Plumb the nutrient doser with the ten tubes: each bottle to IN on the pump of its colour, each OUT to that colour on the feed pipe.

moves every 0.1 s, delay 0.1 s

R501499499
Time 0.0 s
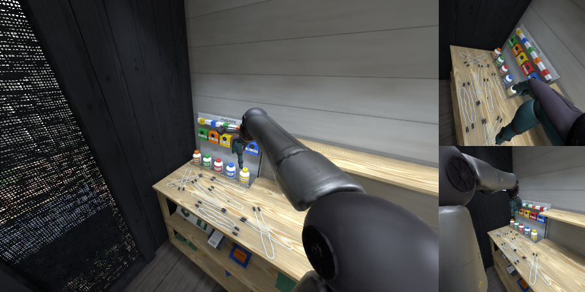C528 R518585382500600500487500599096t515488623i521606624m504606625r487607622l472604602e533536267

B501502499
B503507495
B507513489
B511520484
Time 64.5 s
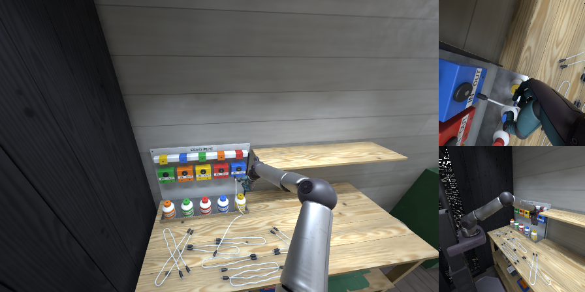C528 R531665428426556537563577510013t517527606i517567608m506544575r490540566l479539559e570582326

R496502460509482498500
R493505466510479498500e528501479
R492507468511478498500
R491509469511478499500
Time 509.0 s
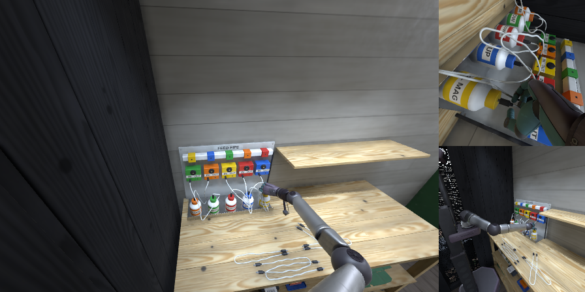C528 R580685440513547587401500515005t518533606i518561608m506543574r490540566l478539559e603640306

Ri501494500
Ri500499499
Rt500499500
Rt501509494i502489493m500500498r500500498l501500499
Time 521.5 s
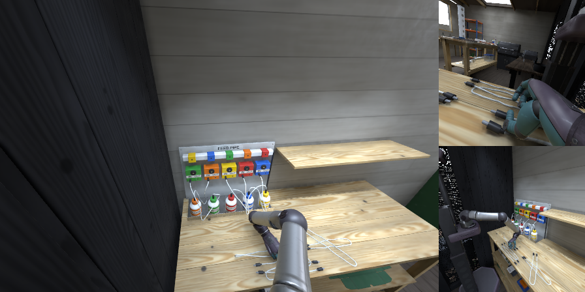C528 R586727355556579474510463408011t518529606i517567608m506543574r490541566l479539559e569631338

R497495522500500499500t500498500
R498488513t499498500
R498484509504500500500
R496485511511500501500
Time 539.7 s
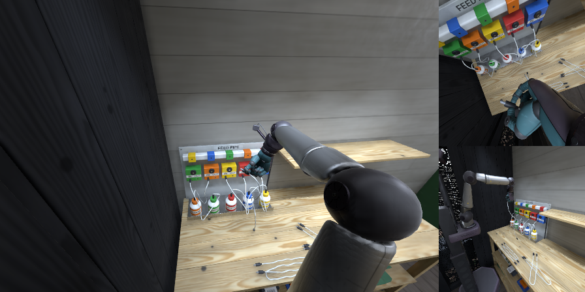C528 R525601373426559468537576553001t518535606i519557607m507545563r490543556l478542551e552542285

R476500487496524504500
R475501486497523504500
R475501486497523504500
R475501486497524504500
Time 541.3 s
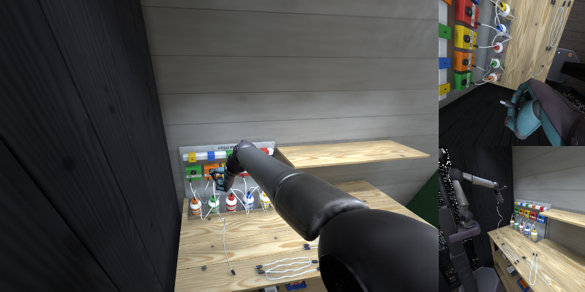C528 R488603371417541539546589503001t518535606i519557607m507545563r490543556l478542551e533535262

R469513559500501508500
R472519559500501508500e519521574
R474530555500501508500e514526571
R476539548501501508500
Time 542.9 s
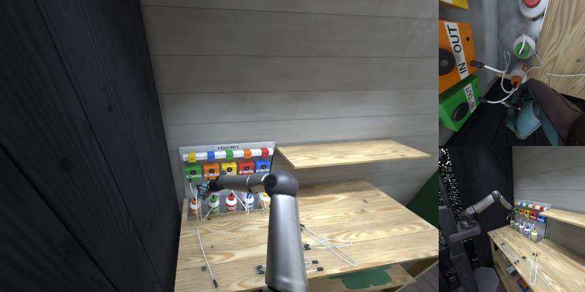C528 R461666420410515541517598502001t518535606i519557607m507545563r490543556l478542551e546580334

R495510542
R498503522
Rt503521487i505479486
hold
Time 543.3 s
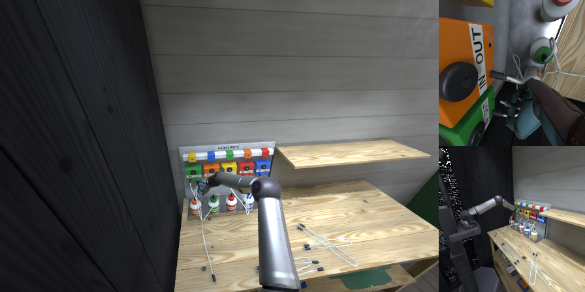C528 R460670433410515541517598502001t518535606i519557607m507545563r490543556l478542551e539593341

hold
hold
hold
hold
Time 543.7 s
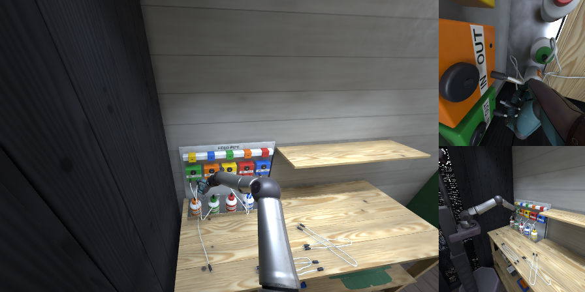C528 R460670434410515542517598502001t518535606i519557608m507545563r490543556l478542551e539593341

R501498500
hold
R501498500
hold
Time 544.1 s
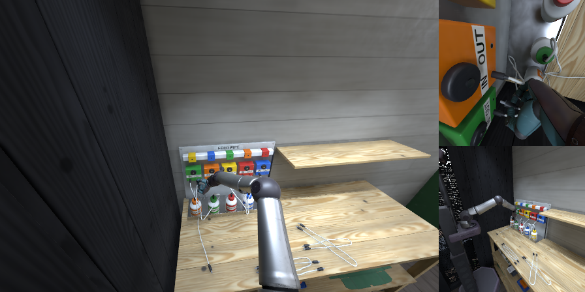C528 R460670434410515542517598502001t518535606i519557608m507545563r490543556l478542551e539593341

hold
hold
hold
hold
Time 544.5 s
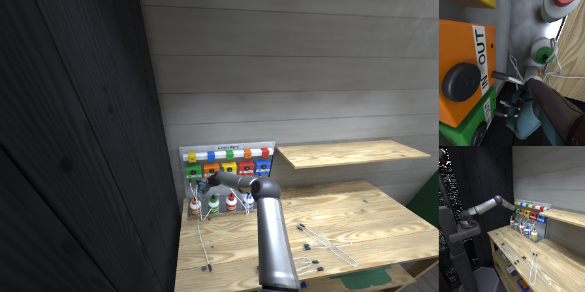C528 R460670434410515542517598502001t518535606i519557608m507545563r490543556l478542551e539593341

R499500503498499500500e497509503
R496500506495497500500
R493501509492496499500
R493501509492496499500
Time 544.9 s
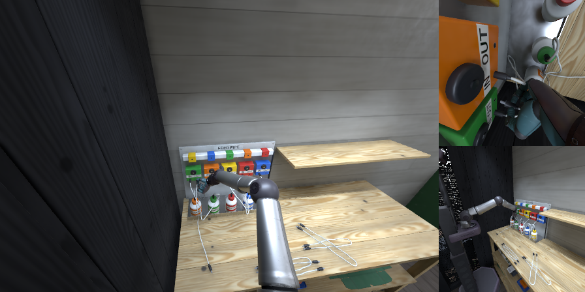C528 R459670436410516540517598499001t518535606i519557608m507545563r490543556l478542551e538595342

R495501507494497499500
R498500504
R500499503
hold
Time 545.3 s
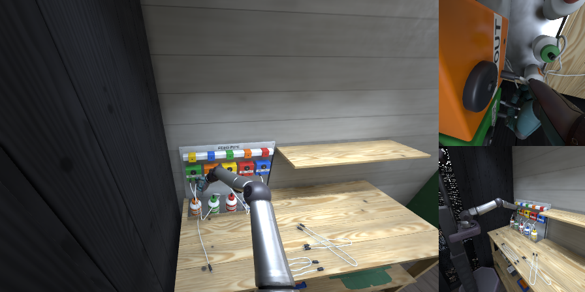C528 R457670438409520536519598493001t518535606i519557608m507545563r490543556l478542551e533600343

hold
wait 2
R502498501
R501498502
R501498503
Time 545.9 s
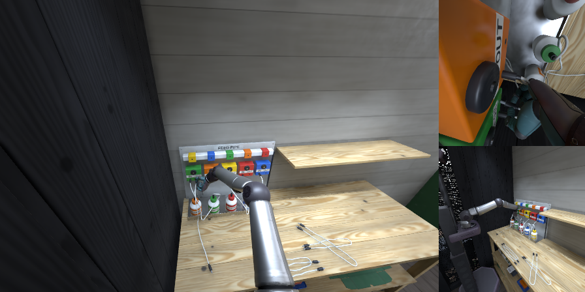C528 R457671438409520536518598493001t518535606i519557608m507545563r490543556l478542551e532601344

R501498504
R503498503
R504498503500499500500
R505498502499499500500
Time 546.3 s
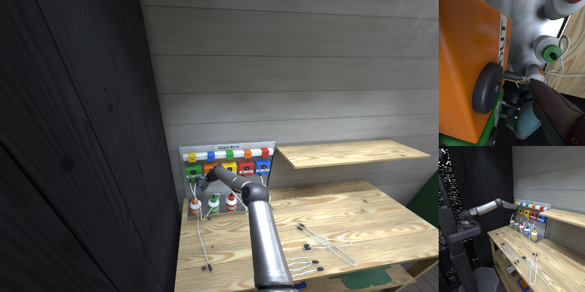C528 R457670439409520536518598492001t518535606i519557608m507545563r490543556l478542551e531602344

R505497502
R506497503499499500500
R507497503499500499500
R507497504498500499500
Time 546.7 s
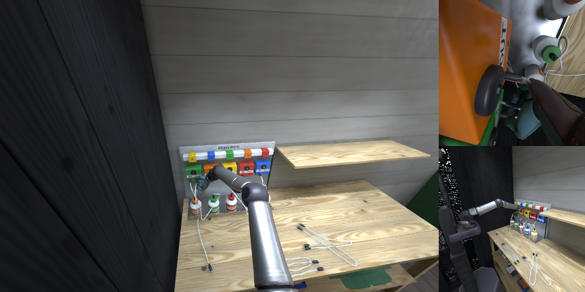C528 R457670440409520536518598491001t517535606i518557608m507545563r490543556l478542551e531602344

R508496504498500499500
R506496505497499499500
R505496505497499499500
R504497506
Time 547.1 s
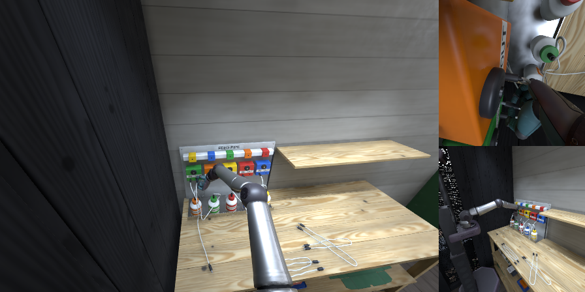C528 R458670440409522536519597487001t516535606i518557608m507545563r490543556l478542551e530603345

R504497506499500500500
hold
R505496506
hold
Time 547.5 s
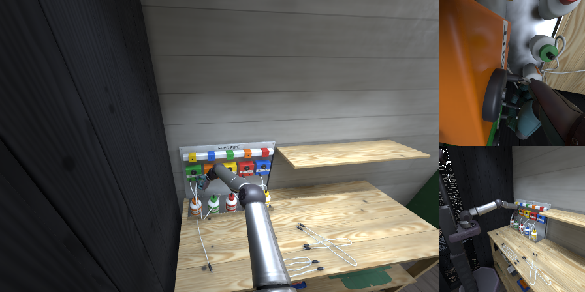C528 R458670441410523536519597485001t515535606i518557608m507545563r490543556l478542551e529604345

hold
hold
hold
hold
hold
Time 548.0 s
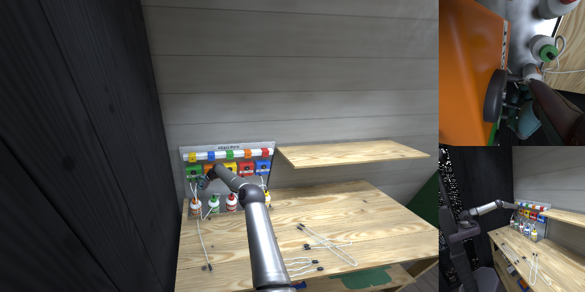C528 R458670441410523536519597484001t515535606i518557608m507545563r490543556l478542551e529605345

hold
R506495504
R507495503
R507494503
R508493503
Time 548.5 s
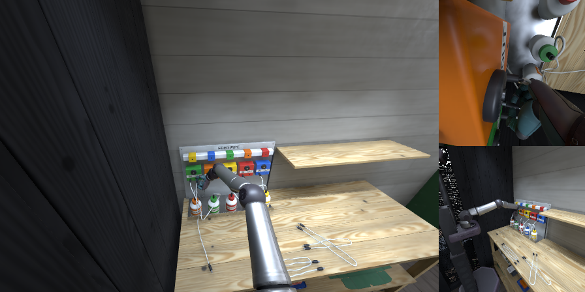C528 R458670440410523536519597484001t515535606i518557608m507545563r490543556l478542551e529604345

R508492504
R508492505
hold
hold
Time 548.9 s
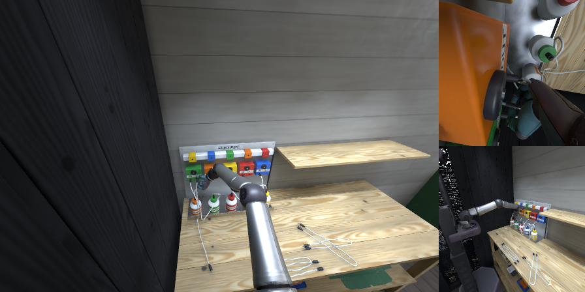C528 R458670440410523536519597484001t516535606i518557608m507545563r490543556l478542551e530604345

hold
R508495505
R509495505
R509496506
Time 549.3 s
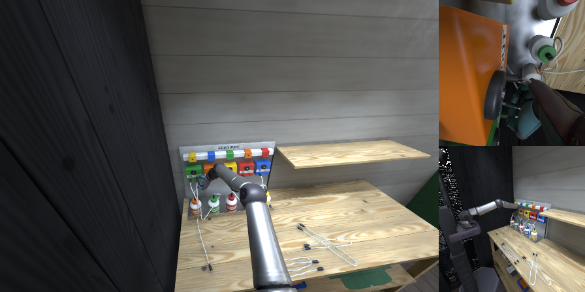C528 R459670440410523536519597484001t516535606i518557608m507545563r490543556l478542551e530604345

R508496507
R507496508
R506496509
hold
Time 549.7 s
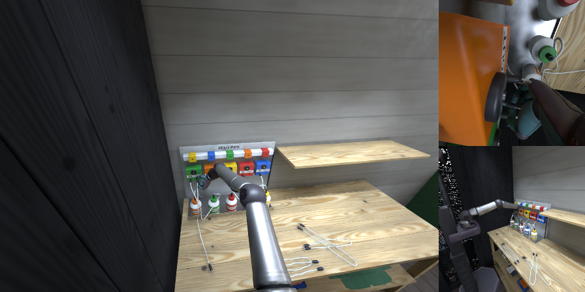C528 R459670441410523536518597484001t515535606i518557608m507545563r490543556l478542551e530604345

R506496507501498499500
hold
hold
hold
hold
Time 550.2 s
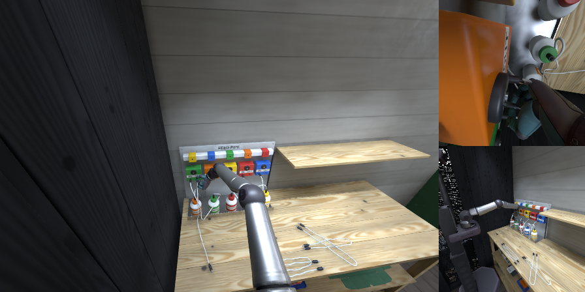C528 R459670441410523536519597484001t515535606i518557608m507545563r490543556l478542551e529605345

R506495506503503495500
R505495506504506491500
R505495507504506491500
hold
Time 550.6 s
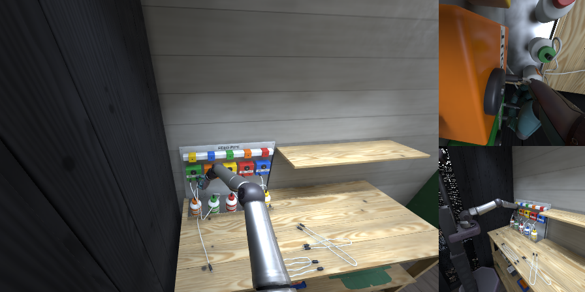C528 R459670441413528541523596485001t515535606i518557608m507545563r490543556l478542551e528602345

hold
R506495507
hold
hold
R505497502506498500500t507524483i506476482
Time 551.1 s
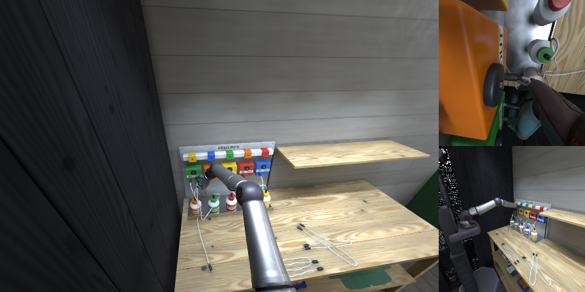C528 R459670442415530543526595485000t514535606i518557608m507545563r490543556l478542551e526600344

R504499498509497501500t507526482i506475481
R504499497509497501500t506520487i505481486m500500502r500499502l500500501
R504498497t504507496i501494496m500498507r500498505l501499502
Rt503498500i500504500m500500508r501496507l501498507
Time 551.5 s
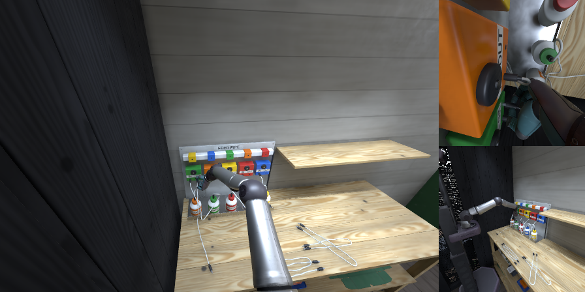C528 R458670441414526543525597493001t515535606i518557608m507545564r490543557l478542551e529597343

Rt502497500i499506500m499499509r500498508l501498504
Rt501497500i499505500
Rt501497500i500504500l500500502
Rt500499500i500501500m500500501r500500502
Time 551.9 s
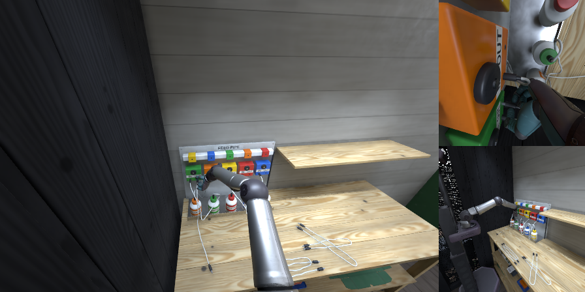C528 R459670440413525543525597494006t517532606i518562608m506543574r490540565l479540556e529596342

R503499499i500499500r500500502
R502499494505498500500t500501500l500500502
R501499489509497501500
R500498489509497501500r500501501
hold
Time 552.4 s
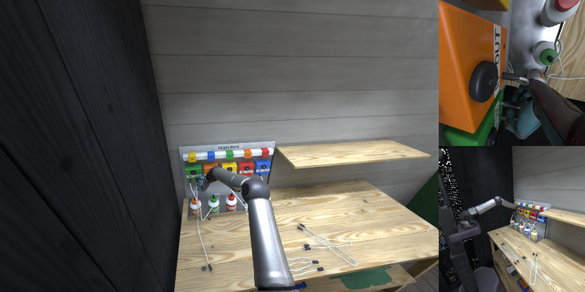C528 R459670439413523543525597498006t518532606i518562608m506543574r490540567l478540559e531595342

R499499495l501499500
hold
hold
Rt500504500i501495500r500500499
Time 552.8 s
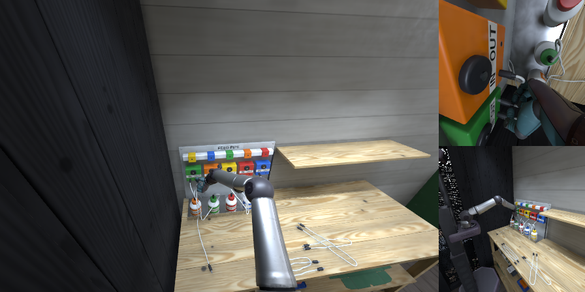C528 R458670437412521543524597503006t518532606i518562608m506543574r490541567l479539560e533593341

R501499499
Rt500504500i501495500
Ri500500499
hold
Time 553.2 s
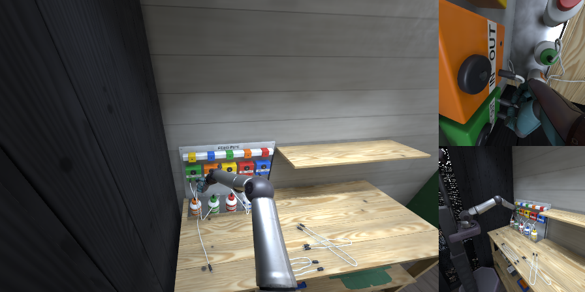C528 R458670437412521543524597503000t518536606i519559608m506543574r490540566l479539559e533593341

Rt500501500
Rt500500499i500496499
Rt501509494i502487494m500500498r500500497l500501498
Rt502518487i504479487m500500497l500500497
Rt502517489i504481488m500500497r500500497l501500497
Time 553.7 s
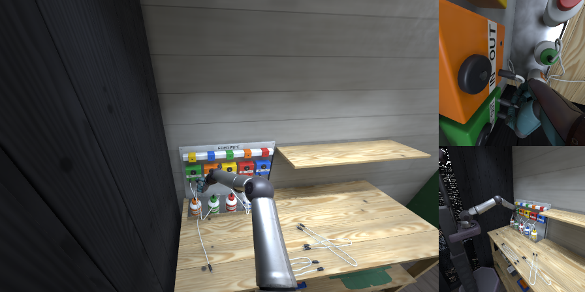C528 R458670437412521543524597503000t518537606i518558608m506543574r490540566l479539559e533593341

Rt502515491i503485491m500500497r500500497l501501498
Rt503517490i504484490m500500497r500500497l501501498
Rm500500497l500500498
Rt503517489i504483489m500500497r500500497l500500498
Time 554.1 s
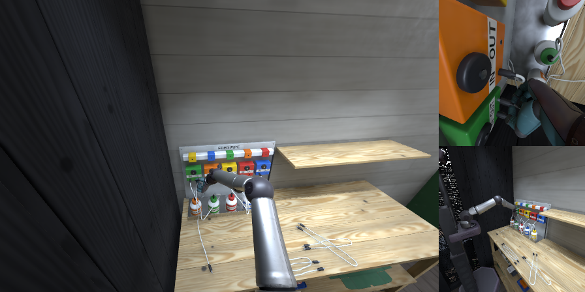C528 R458670437412521542524597503000t518538605i519554607m506543570r490540562l479540556e533593341

Rt503520486i504481486m500500497l500500498
Rt504523484i505479484m500500497r500501497l500501498
Rt504525482i506477482m500500497l500501498
Rt504525480i506476480r500501498
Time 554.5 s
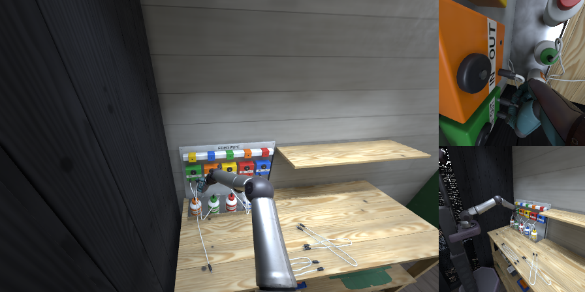C528 R458670437412521542524597503000t518539605i519554607m506544566r490540559l479540553e533593341

Rt504523483i506477481m500501498r500501498l500501499
Rt504524481i506477481l500501499
Rt504525480i506477479m500501499r499501499
Ri506476478r499501499
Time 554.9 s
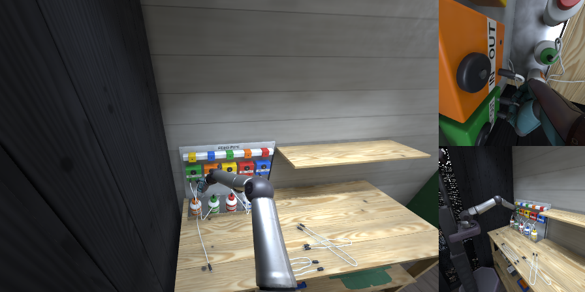C528 R458670437412521542524597503000t518542605i519551607m506545563r490542556l478541551e533593341

Rt505526478
R501499501
R499499503r500501500
R498498506
R498497509
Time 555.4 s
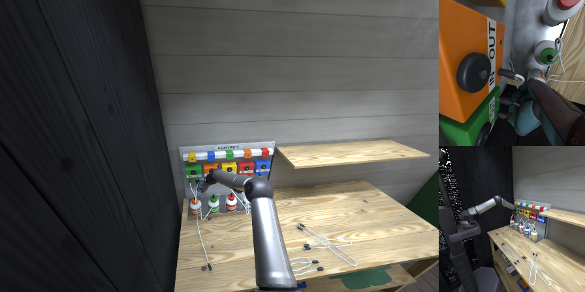C528 R458670437412521543524597503000t518543605i519551607m506545563r490543556l478542551e533593342

R499497509
R501497508
hold
Ri507475477
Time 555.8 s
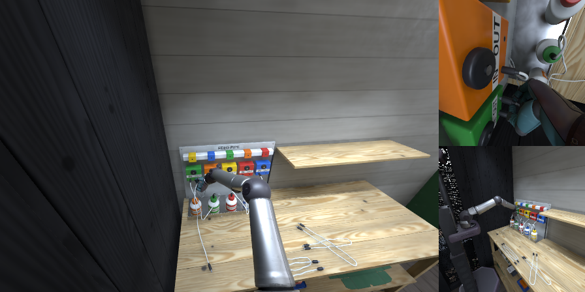C528 R456670439412521543524597503000t518543605i519551608m506545562r490543556l478542551e531595343

hold
hold
R503498502
R503498501t505525478
Rt503518486i504482485m500499503r500499502l500499501
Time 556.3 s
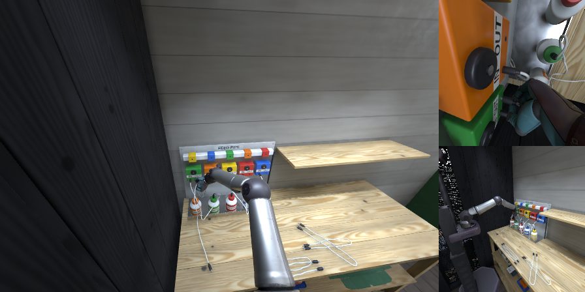C528 R456670439412521543524597503000t518543605i519551608m506545562r490543556l478542551e531595342

Rt501503496i501498495m500499505r500497504l501499503
Rt500490501i499510500m500499509r500499506l501497506
Rt500488501i499511500m500499508r500499505l501498507
Ri498510501m500500508
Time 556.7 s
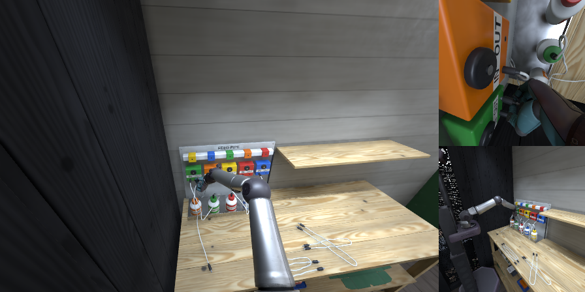C528 R456670439412521543524597503000t517542604i519554607m506544565r490541560l479540554e531595342

Ri499505500r500500502
Rm500501509r500500502l500500502
Rm500501507r500500502l500500501
R501499497i500499500m500501507r500500502
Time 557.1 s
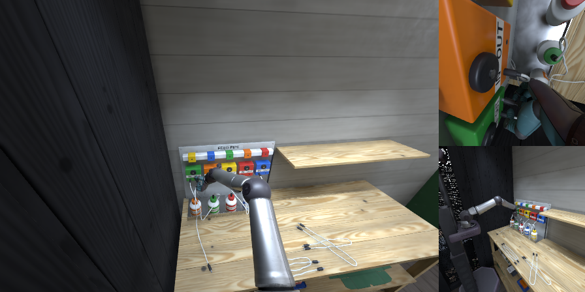C528 R457669439412521543524597503008t518531606i518564608m506544572r490541564l479539559e531595342

R503500496t500501500i500499499m500500502r500499502
R504501495t500504499i501495498m500500498r500499500l501500499
R505501494t501508496i502491495r500500497l501500497
R504500494t501512494i502487493m500499497r500500497
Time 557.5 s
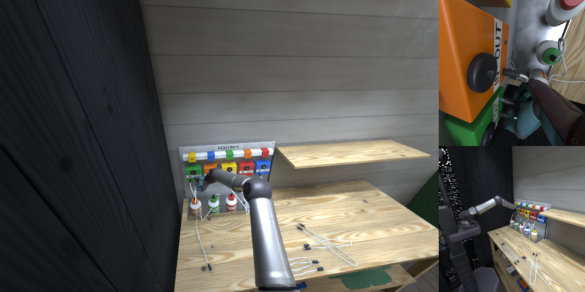C528 R457669439412521543524597503007t518532606i517565608m507543576r490540566l479539560e532594341

Rt501511495i502489494m500500497r500500497l501500497
R502499498t500505498i501495498m500500497r500500497l501501497
Rt500501500i500497500m500500497
Ri500498500m500500497r500500497l500500498
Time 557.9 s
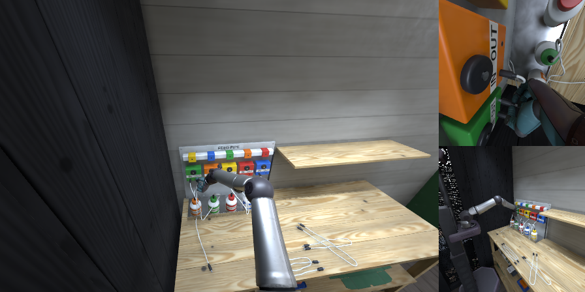C528 R458670437412521543524597503000t518537604i518560606m507543572r490540562l479539556e533593341

Rt500500501m500500497r500501497l500500498
Rm500500497l500501498
Ri500499500m500500497l500501499
Rm500501499r500501501l500501501
R500499498r500500502l500500502
Rt500503499i501496499m500500502r500500503
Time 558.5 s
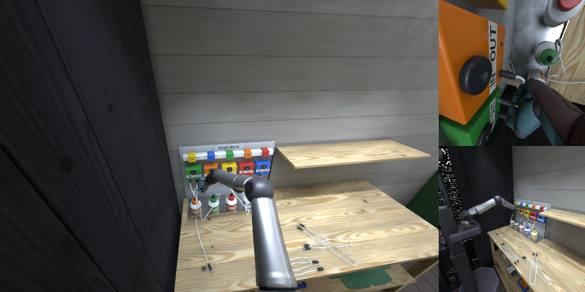C528 R458670437412521543524597503000t518537605i518559607m507544567r490541558l479540553e533593341

Rt501507496i502492496m500500501r500500501
R500499499t501512494i502488494m500500499r500501499l500500499
Rt501513493i502488493m500500497r500500497l500501498
Ri502489494r500501497
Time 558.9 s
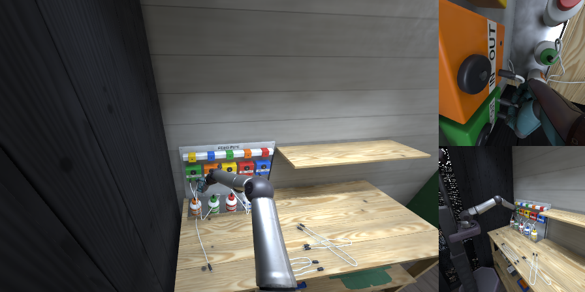C528 R458670437412521543524597503000t518538605i519557606m507544568r490541560l478540554e533593341

Rt502512493i502489494m500500497l500501498
Rt502511494i502490495m500501498r499501498l500501498
Rt502512493i502488494m500501498
Rt502515491i500485491
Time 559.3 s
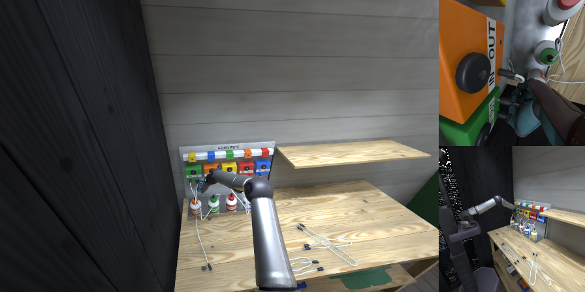C528 R458670437412521542524597503000t518541604i521556606m507544564r490542557l478542552e533593341

Rr500501499
Rt502512494i502488494m500500499
R501497501t503515491i503485491
R500496504t503518488i503482488
